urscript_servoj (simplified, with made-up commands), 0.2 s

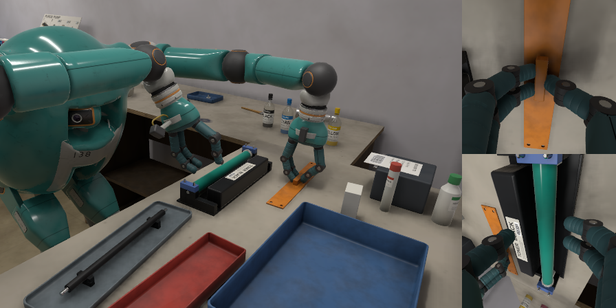R joints 121 56 -72 120 -108 78 92, 520 -10 73, 45 24 -86, -89 1 -46, 52, tips 0 -35 145, 12 34 147, -12 34 147. L joints 120 40 -73 43 92 -97 -150, 678 159 20, -6 0 -100, 100 0 -6, 5, tips 0 13 144, 12 -9 146, -12 -9 147. Torso joints 317. Camera 910 -567 379, -47 79 -39, 85 52 5
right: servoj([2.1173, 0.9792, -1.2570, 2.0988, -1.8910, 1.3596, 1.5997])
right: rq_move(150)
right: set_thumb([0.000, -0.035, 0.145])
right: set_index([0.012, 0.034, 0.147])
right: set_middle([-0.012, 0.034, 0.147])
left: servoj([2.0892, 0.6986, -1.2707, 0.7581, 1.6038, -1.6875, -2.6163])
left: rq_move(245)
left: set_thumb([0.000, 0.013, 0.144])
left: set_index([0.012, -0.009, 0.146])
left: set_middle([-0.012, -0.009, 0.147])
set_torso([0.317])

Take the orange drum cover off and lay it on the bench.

right: rq_move(169)
right: set_thumb([0.000, -0.031, 0.145])
right: set_index([0.012, 0.031, 0.147])
right: set_middle([-0.012, 0.031, 0.147])
left: servoj([2.0879, 0.6986, -1.2712, 0.7590, 1.6031, -1.6861, -2.6159])
left: rq_move(255)
left: set_thumb([0.000, 0.012, 0.144])
left: set_index([0.012, -0.008, 0.146])
left: set_middle([-0.012, -0.008, 0.147])
